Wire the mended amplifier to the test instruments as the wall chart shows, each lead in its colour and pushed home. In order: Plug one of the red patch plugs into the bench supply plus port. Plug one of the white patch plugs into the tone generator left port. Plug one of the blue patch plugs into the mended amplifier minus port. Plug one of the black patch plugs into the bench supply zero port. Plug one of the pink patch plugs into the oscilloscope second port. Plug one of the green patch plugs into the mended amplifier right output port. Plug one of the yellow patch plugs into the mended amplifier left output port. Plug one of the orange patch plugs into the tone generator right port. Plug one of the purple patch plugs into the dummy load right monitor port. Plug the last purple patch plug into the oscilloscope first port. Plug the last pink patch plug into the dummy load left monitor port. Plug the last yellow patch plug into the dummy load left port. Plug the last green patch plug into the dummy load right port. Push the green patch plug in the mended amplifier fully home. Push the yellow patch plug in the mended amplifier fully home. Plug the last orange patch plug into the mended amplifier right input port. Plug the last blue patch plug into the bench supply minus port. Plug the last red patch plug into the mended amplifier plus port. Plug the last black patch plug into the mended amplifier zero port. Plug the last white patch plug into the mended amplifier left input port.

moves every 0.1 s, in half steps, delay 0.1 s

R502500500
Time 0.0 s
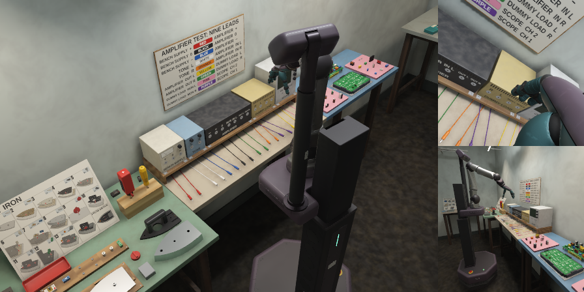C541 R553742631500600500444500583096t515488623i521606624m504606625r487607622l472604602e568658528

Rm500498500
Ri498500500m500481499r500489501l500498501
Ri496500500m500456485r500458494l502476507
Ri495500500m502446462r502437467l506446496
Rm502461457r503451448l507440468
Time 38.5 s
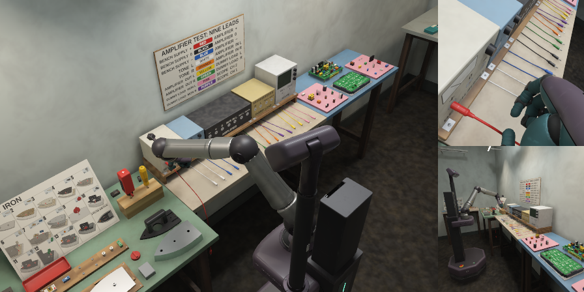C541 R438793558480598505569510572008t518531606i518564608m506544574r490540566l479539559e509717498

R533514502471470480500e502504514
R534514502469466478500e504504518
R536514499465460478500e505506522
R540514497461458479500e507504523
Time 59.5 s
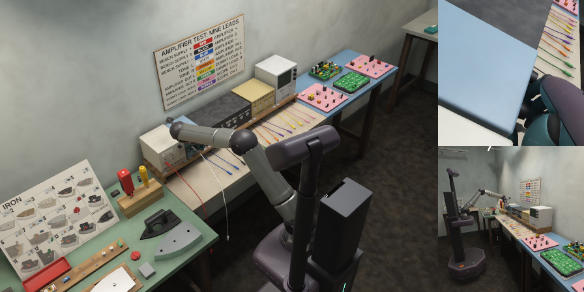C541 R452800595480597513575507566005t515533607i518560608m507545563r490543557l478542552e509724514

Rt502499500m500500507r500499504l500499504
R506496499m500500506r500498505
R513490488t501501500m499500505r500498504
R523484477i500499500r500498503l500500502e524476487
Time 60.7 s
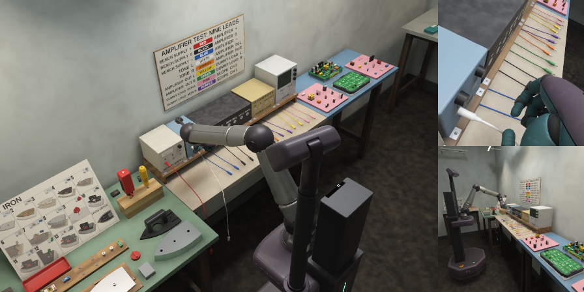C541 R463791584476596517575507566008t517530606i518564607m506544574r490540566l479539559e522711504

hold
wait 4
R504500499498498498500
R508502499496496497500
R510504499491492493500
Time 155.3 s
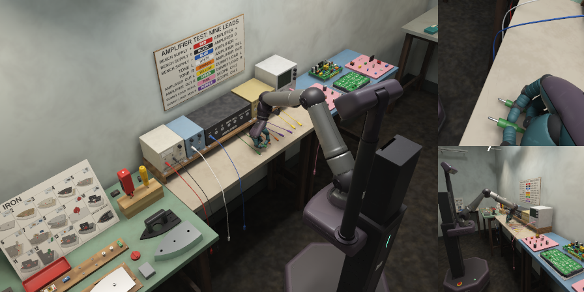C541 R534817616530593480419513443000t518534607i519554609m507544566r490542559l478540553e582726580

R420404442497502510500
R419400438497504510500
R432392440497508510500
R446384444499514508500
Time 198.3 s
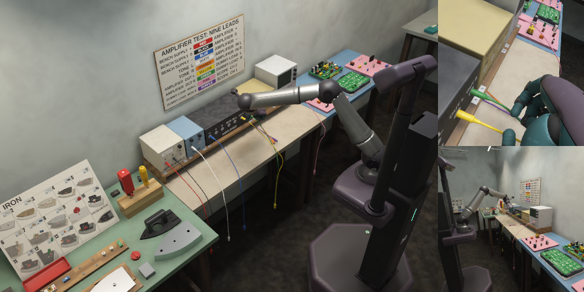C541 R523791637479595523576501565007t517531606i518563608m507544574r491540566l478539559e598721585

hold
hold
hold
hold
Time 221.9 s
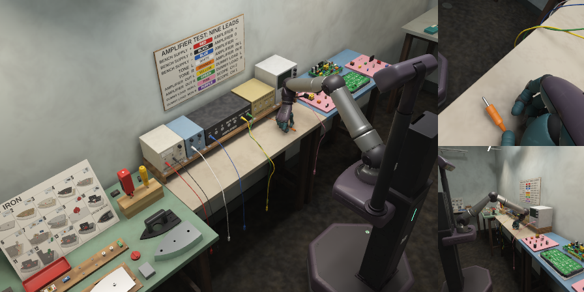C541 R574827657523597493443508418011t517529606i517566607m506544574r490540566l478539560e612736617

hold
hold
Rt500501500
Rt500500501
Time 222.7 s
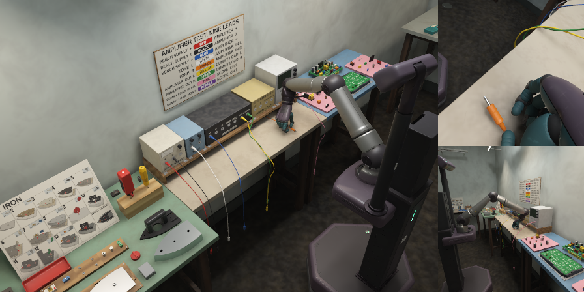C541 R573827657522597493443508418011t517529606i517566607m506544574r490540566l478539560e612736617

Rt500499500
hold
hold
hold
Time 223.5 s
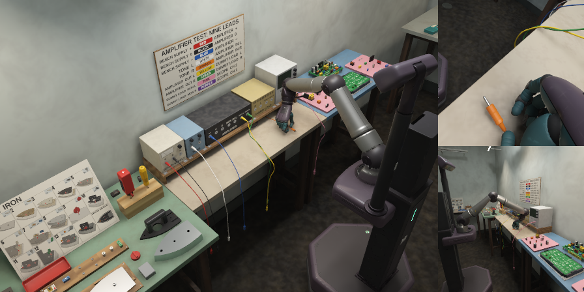C541 R573827657522597493443507418011t517528606i517566607m506544574r490540566l478539560e612736617

Rt500498501i500502501
R502498500t499497501i499503500
R502492500i499504500
R513490506498506500500t499497501
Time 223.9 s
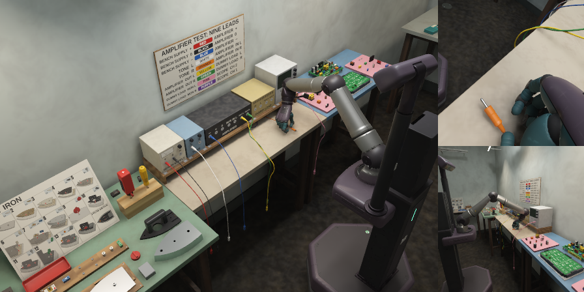C541 R573827657522597493443507418015t517526607i517568608m506544574r490540566l478539560e612736617

R526492515494518501500i500501500
R532498510494522499500t500499500i500499500
R525504493t500501499e510492497
R515506478e502486488
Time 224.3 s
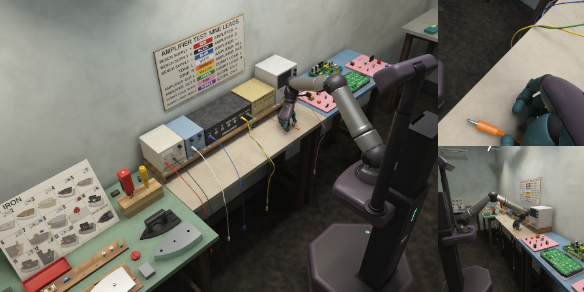C541 R577826658522597489437506423017t517524607i517569608m506544574r490540566l478539560e614736618

R511504472e500482484
R509502477
hold
hold
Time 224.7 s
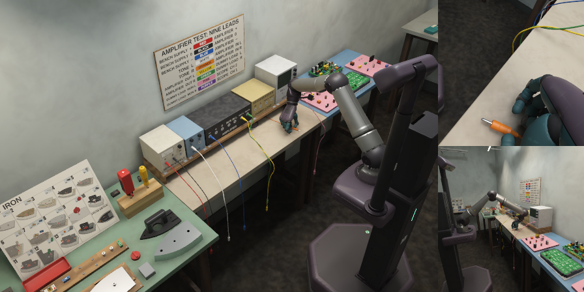C541 R578827655522597488435505424016t517525606i517569608m506544574r490540566l478539560e615733616

hold
hold
hold
R504500498500486500500i500499500
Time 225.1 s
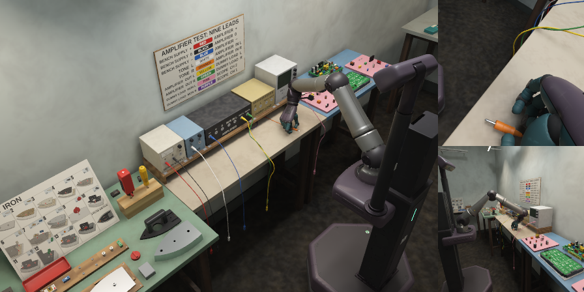C541 R578827654522597488435505424016t517525606i517568608m506544574r490540566l478539560e615732615

R506500497500472500500t501504500i501495500
R506500497500472500500t501504500
Rt501504500i501495500
Ri500495500
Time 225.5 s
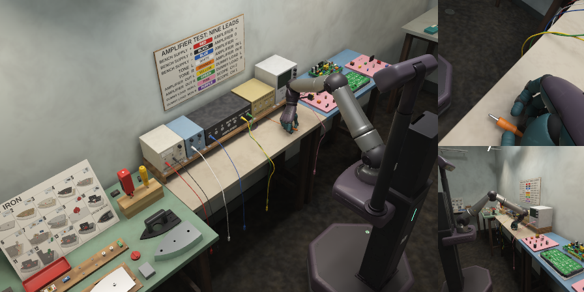C541 R579827654523597491444505417010t517529606i518564608m506544574r490540566l478539560e614733616

Rt500502500i500495500
Rt500502500i500495500
Rt500503500i501495500
Rt500504500i501495500
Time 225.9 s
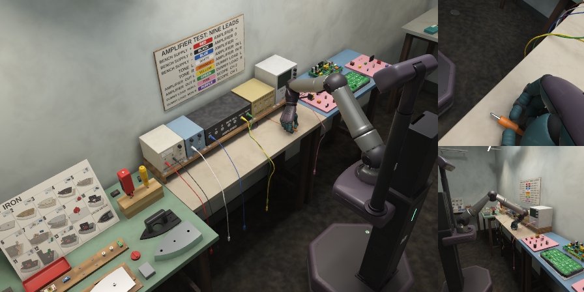C541 R579827654524597491446505416004t518532606i518558608m506544574r490540566l478539560e614734616

Rt500504500i501495500
Rt500500499i500499499
Rt500502498i500498498m500500499r500500498l501500499
Rt501505497i501496497m500500497r500500497l501500497
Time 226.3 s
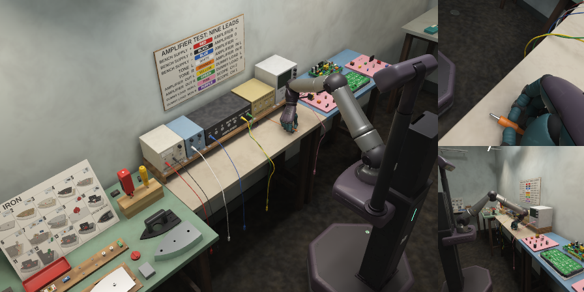C541 R579827654524597491446505416001t517533607i519555608m506544574r490540566l478539560e614734616

Ri501495497r500500497
Rt501506498i501494498m500500497r500500497l501500497
Rm500500497r500500497
Ri501494497m500500497r500500497l501500498
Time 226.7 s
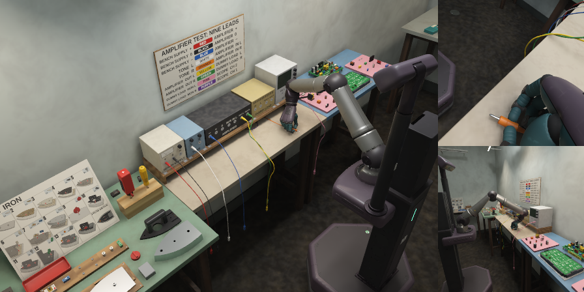C541 R579827654524597491446505416000t518534606i519555608m507544570r490540562l479539556e614734616

Rm500500497r500500497l500500498
Rm500500497l500500498
Rm500500497r500501497l500500498
hold
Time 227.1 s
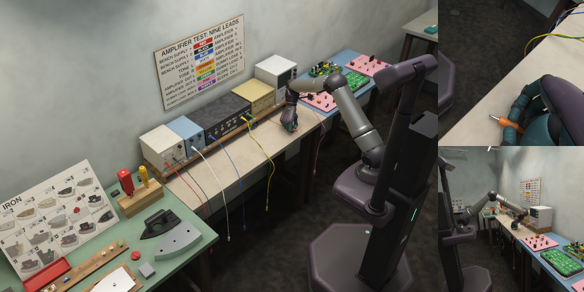C541 R579827654524597491446505416000t518534606i519554608m507544566r490540559l479539554e614734616

R502498500m500501497l500501498
R504484498
R507466495500502500500r500501499l500501499
R515448488500508500500
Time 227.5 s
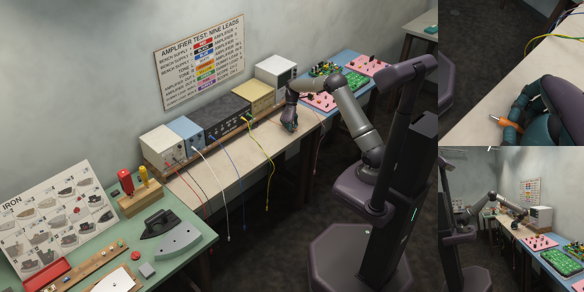C541 R579827654524597491446505416000t518534606i519554608m507545563r490541557l479540551e614734616

R524436483498516500500
R535432475498524498500r499501499l500501500
R546428470498532496500
R554428465498538496500
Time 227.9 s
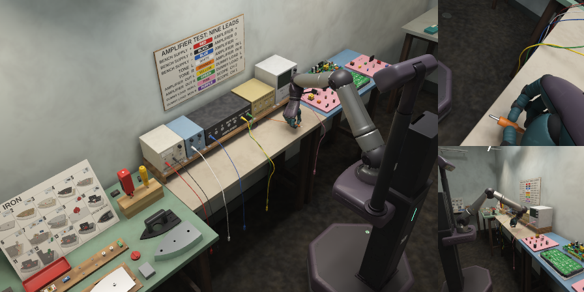C541 R583817651523597488439505421000t518534606i519554608m507545563r490542556l478541551e617727612

R556424463498542496500
R553424461498544498500e544436432
R551420461498548498500
R549420461500548498500
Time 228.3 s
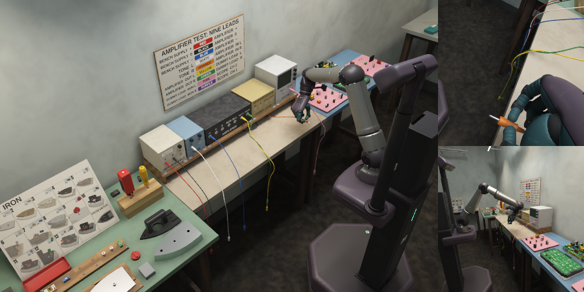C541 R591806646521596483423506437000t518534606i519554608m507545563r490542556l478541551e625717603

R545418462500550498500
R540416465500548498500
R530414466500544500500
R518410467500540500500
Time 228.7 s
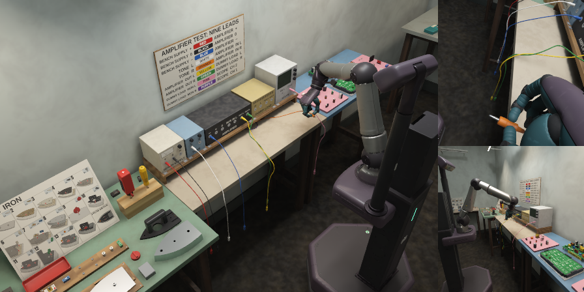C541 R598793640517596477409507459000t518534606i519554608m507545563r490542556l478541551e632708590

R506408469500534502500
R496406470500532502500
R490404471500528502500
R488404471500528502500
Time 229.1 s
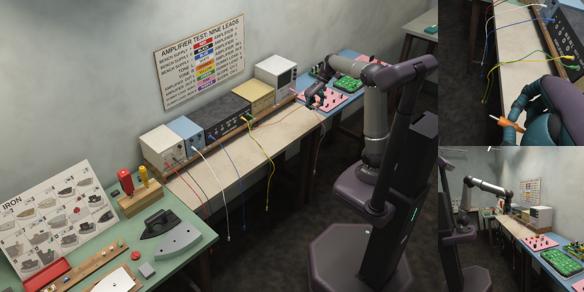C541 R598778635512596475403506478000t518534606i519554608m507545563r490542556l478541551e638702578

R486402472501528504500
R486402474501528504500
R487400476501528506500
R487396479503530508500
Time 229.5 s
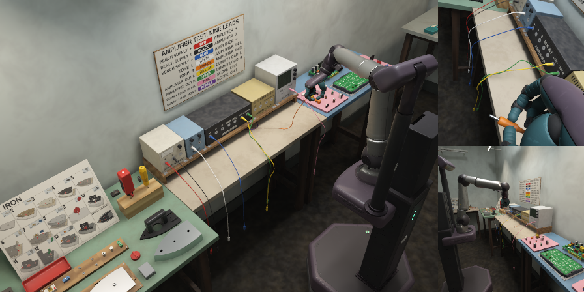C541 R596761630505596474400504494000t518534606i519554608m507545563r490542556l478541551e643699565

R489390481503532510500
R490384485506534513500
R493380489506536515500
R493378491506538517500
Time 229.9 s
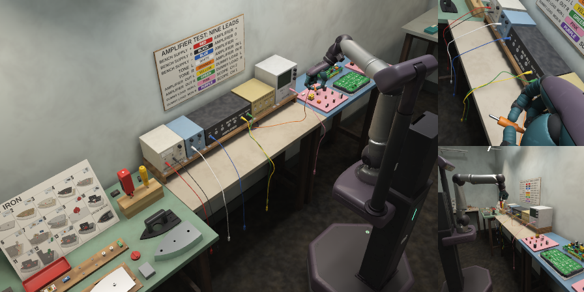C541 R593746628497597476401499510000t518534606i519554608m507545563r490542556l478541551e647699558

R493376491506538517500
R493374491507538519500
R493372493509538519500
R493370493509538519500
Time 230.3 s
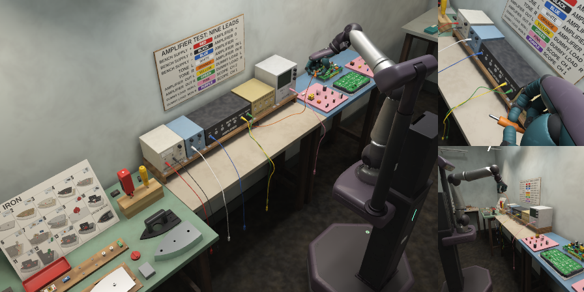C541 R591725627481597482406488532000t518534606i519554608m507545563r490542556l478541551e652699549

R495366493511536519500
R497362492511536521500
R499358494513534521500
R501354494513534521500
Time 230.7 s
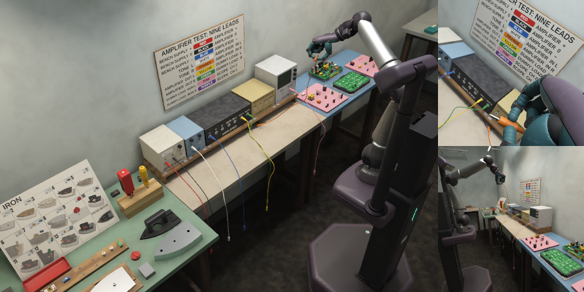C541 R590703627469595493416476549000t518534606i519554608m507545563r490542556l478541551e654699544

R501352494515534520500
R503350494515534520500
R503350494515534520500
R503350494515534520500
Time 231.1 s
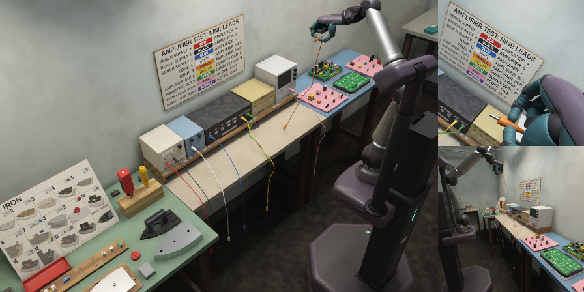C541 R590683627460592505428465560000t518534606i519554608m507545563r490542556l478541551e654699544

R501352494515534520500
R501384496510526517500
R502428498
R502468500503508506500
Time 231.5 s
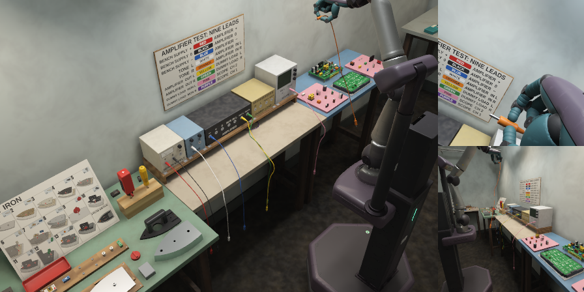C541 R589661626454587518442455568000t518534606i519554608m507545563r490542556l478541551e651699549

hold
hold
hold
hold
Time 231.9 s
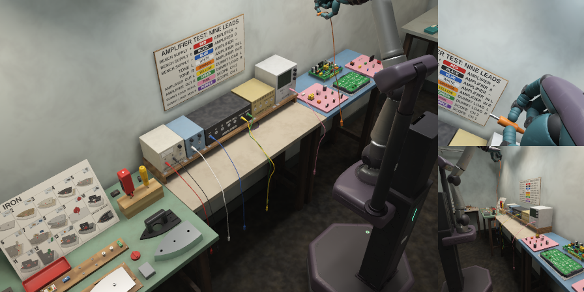C541 R589659626453586520444453569000t518534606i519554608m507545563r490542556l478541551e651699550

hold
hold
hold
R500500502
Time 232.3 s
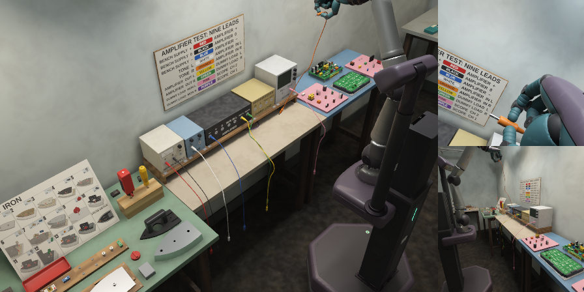C541 R589659626453586520444453569000t518534606i519554608m507545563r490542556l478541551e651699550

hold
hold
R502500500
hold
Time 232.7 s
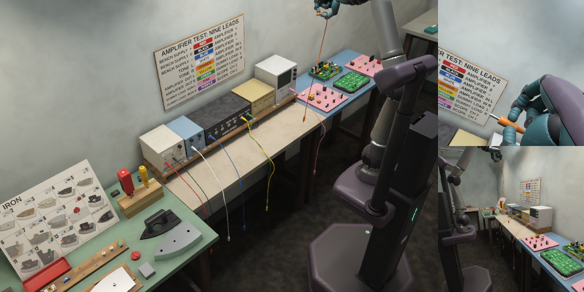C541 R589659627453586520444453569000t518534606i519554608m507545563r490542556l478541551e651699550

hold
hold
hold
B500504500
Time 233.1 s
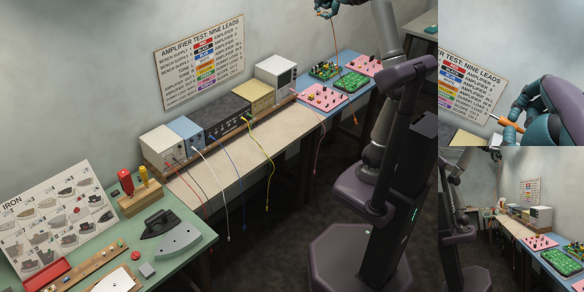C541 R589659626453586520444453569000t518534606i519554608m507545563r490542556l478541551e651699550

B500513500
B499526500
B499538500
B499548500
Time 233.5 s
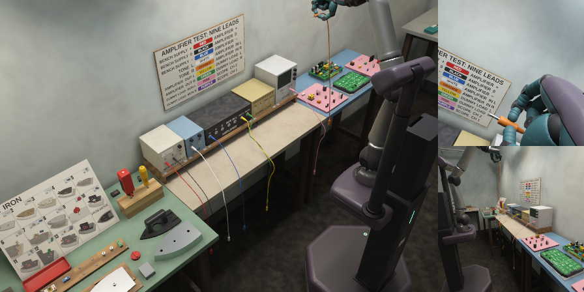C541 R584659622452586520444453569000t518534606i519554608m507545563r490542556l478541551e647699546

B499555500
B499561500
B499565500
B499567500
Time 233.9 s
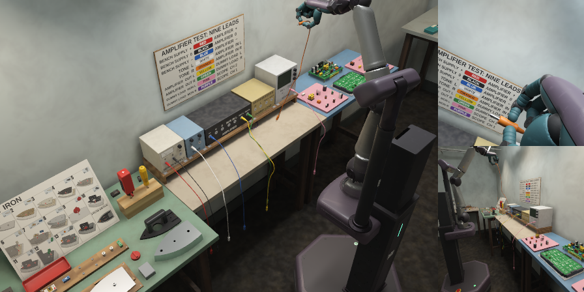C541 R566659606452586520444453569000t518534606i519554608m507545563r490542556l478541551e630699531

B498565500
B498561500
B499556500
B499548500
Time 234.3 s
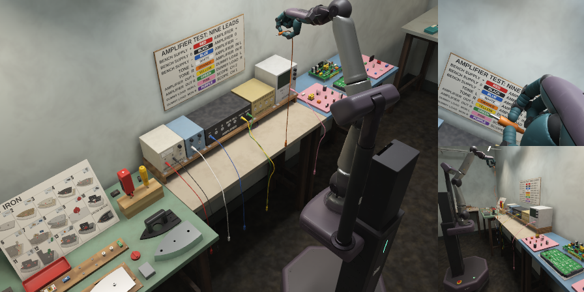C541 R543659585453586520444453569000t518534606i519554608m507545563r490542556l478541551e605699509

B499538500
B500527500
B500516500
hold
